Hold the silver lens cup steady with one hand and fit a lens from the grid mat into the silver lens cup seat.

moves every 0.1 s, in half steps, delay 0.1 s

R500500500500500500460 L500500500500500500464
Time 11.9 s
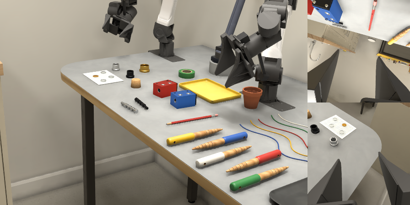C522 R461604715458543420411462526075 L553605568416552485529519406075

R500502491503496499460 L488502516498504499500
R502506476509490496460 L473502540497512498500
R501512457517484494478 L454506570495520497500
R499520444525480491500 L439510589493526496500
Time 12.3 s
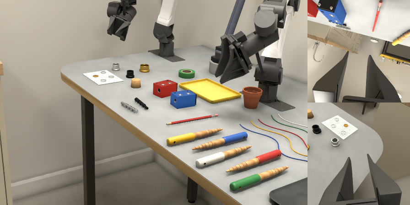C522 R462604712461544419410462523028 L550605572415551489523518405039

R496526438530478487500 L428510600493528496500
R492530436533478486500 L425508598491526495500
R490530435536480486500 L421504596490522494500
R490530435536480486500 L418502594489520496500
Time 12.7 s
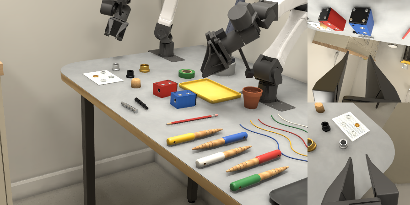C522 R463606701475554420407464504028 L540607591416554508501516401039

R489530437537480487500 L416502593488520498500
R489532437537480487500 L412500593486520501500
R491532438537480487500 L409496593486520504500
R496532438537480487500 L407496597488522505500
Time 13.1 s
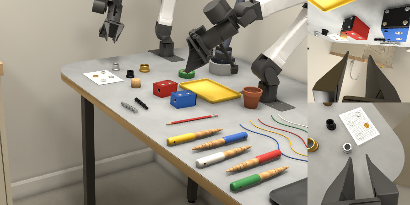C522 R462609691488565425406468488028 L531609607421558519485513402039

R499532440538480485500 L406494599490524506500
R501532441538478485500 L408494600490526506500
R504532440538478485500 L407494604490528506500
R505532441539478483500 L407494609490530506500
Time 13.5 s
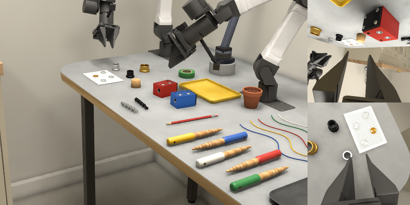C522 R462612679502577437408476468028 L517610626427561530467507406039

R510530441539478483500 L407496613491532504500
R510530441539478483500 L407498613491536504500
R513536443537478484500 L409502614491536504500
R517544445534480485500 L413508614490538501500
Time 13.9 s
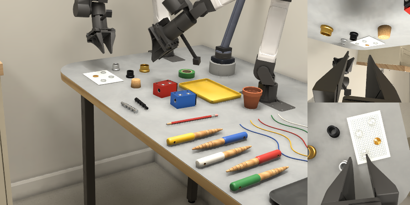C522 R461615667514586450413487452028 L504611644433563540452504412039

R521552454529486489500 L421516609491534500500
R524556465521492491500 L430528596492528498500
R522550478 L449536570493520496500
R513538484 L467536546
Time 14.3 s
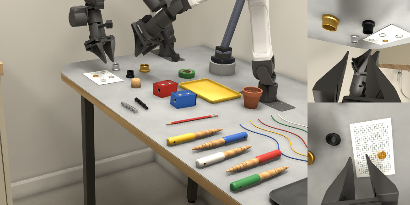C522 R465622659524590463418498443028 L491612661439563548439500421039

R504524489 L484528525
L493516512
hold
R494508499 L499502502500502500500
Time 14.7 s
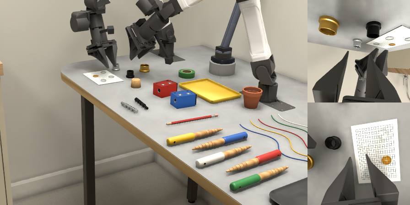C522 R467625657525590464418500443028 L488616665441565548436500423039

L499502502
hold
R498508495
R501512487498502499500
R502516480497502498500
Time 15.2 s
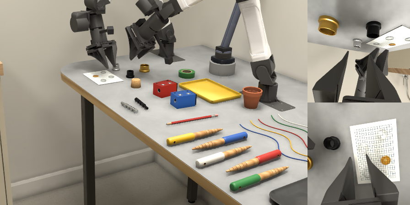C522 R467626657524590464417500444028 L487616665441565548436500423039

R500520475494504499500
R499518474
R497516473
R495510476493504501500
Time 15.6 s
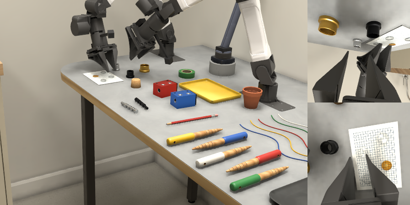C522 R467629654525590463417500444028 L487616665441565548436500423039

R495508484
hold
R498502492
hold
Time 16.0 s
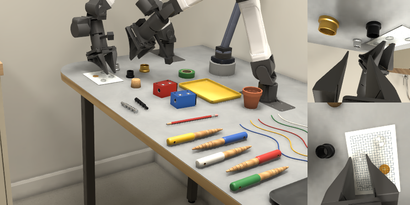C522 R467630653524589462417498444028 L487616665441565548436500423039

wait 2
R502506492
R505510491497500496500
R505514491
R504514493
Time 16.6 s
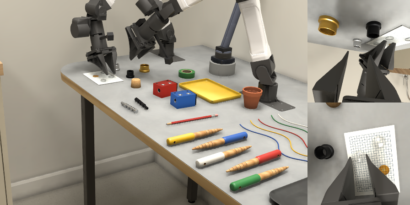C522 R467630652524589461417498444028 L487616665441565548436500423039

R501512494
R501508494
hold
hold
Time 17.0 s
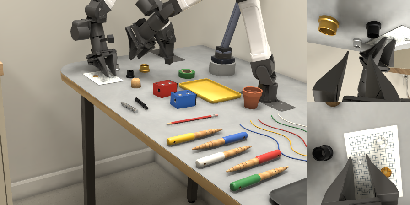C522 R467632652524589461417499444028 L487616665441565548436500423039

R501504494497502498497
hold
R500504496498502499497
hold
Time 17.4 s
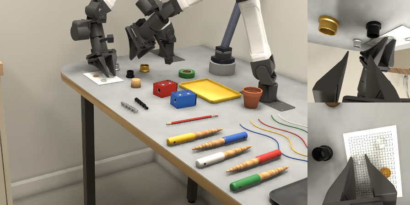C522 R467632652524588460417498444022 L487616665441565548436500423039

R502504497500500500497
hold
hold
hold
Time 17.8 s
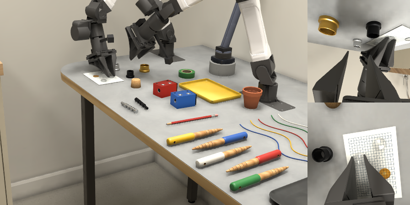C522 R467632651524588460417498444020 L487616665441565548436500423039

R498504499
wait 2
R500474504494496494495
R499446513489490491500
R497430535481482485500
R500432562478476478500 L498502503
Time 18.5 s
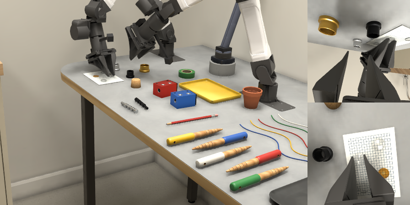C522 R466630652525588459417497444020 L487616665441565548436500423039

R505450585477472476500 L488506514503500499500
R512470601476470473500 L472510526506500497500
R515484609475468475500 L457512540511498497500
R515488609473468478500 L446512552513496498500
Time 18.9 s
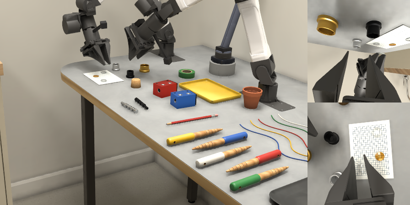C522 R462623662534582453421498439020 L486617666442565549436500423039

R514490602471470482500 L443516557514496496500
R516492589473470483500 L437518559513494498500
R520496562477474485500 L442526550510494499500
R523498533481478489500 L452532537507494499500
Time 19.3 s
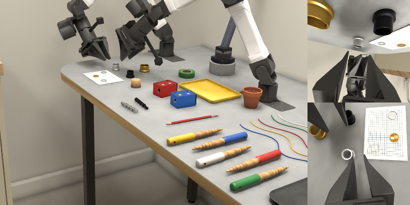C522 R461624676545574450427499432020 L479619672442564550437504422039

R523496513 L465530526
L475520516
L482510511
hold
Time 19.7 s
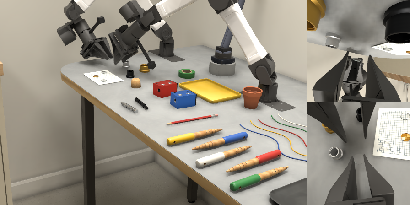C522 R463624682553568450434497425020 L472625678442563551439507421039

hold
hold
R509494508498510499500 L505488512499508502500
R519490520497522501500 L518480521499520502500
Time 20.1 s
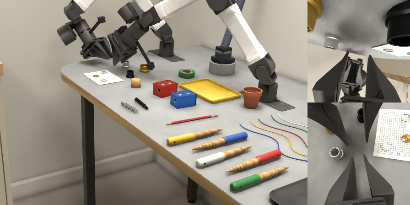C522 R463624682554568450434496425020 L471625678441563551439507421039

R530488533499534502500 L531478535499532502500
R533490539498542503500 L545484543498544499500
R532500541498544503500 L550494551498548499500
R527506538498542503500 L548504550498548499500
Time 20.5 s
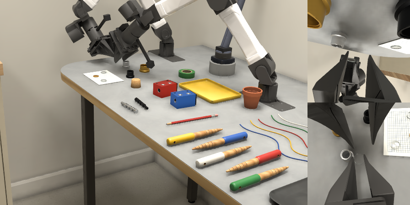C522 R469622687549567444426498433020 L473623682445562556432506427039

R515508527497534505500 L539512540498538499500
R505508516497524505500 L527516529500528500500
L518514517500518500500
L511510509500512500500
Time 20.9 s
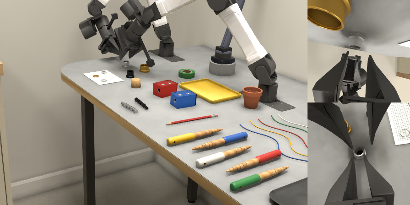C522 R475623693538567437415498447020 L478623688456562565419505441039

hold
hold
L502518501498502499500
L499530502498498499500
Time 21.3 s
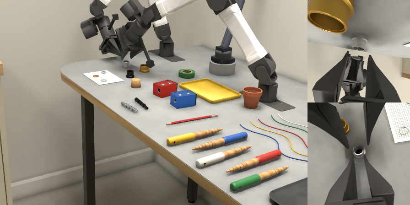C522 R474624693536568436414497449020 L479623689459561567417505444039

L501542503497496496500
L500544504
L497538505
L495528504
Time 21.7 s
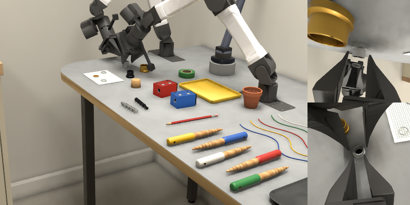C522 R474624693536568436414496449020 L480628689460563566417506444039

L494518503
L492510502
L492508502
hold
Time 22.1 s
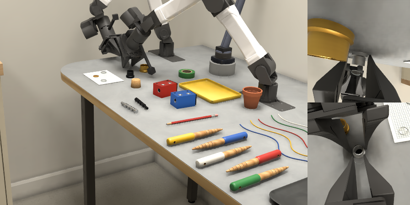C522 R474624693536568436414496449020 L480631690460564566418507443039

hold
L491500504502500505500
L488494505503500506500
hold
L488496505
L490498506
L490500506502500505500
L490502506
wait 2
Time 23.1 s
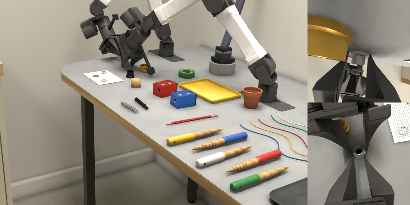C522 R474624693536568436414496449020 L480631690459563566418506443039

hold
L495502502501500503497
hold
hold
L496502503501500503497
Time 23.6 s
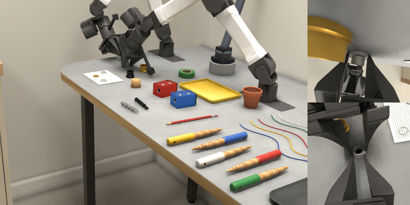C522 R474624693536568436414496449020 L479631690459563566418506443036

hold
L496502503499500502497
hold
hold
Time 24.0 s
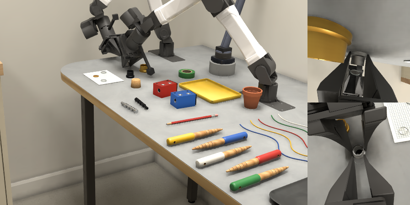C522 R474624693536568436414496449020 L479631690459562566418506443031

hold
hold
R500498491 L498502499500498500494
R503500486
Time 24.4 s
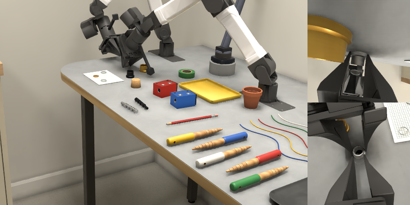C522 R474624693536568436414496449020 L479631690459562567418506443031

R509502480
R509504475
R509506475
R504508477
